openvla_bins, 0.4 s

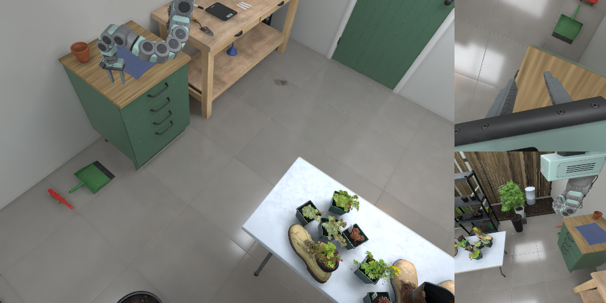R -615 -397 1683, -7 57 82, -100 -9 -2, 50. Base. Camera 2268, 7 -55 -83

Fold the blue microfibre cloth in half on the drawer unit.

155 77 190 124 161 178 117 128 128 128
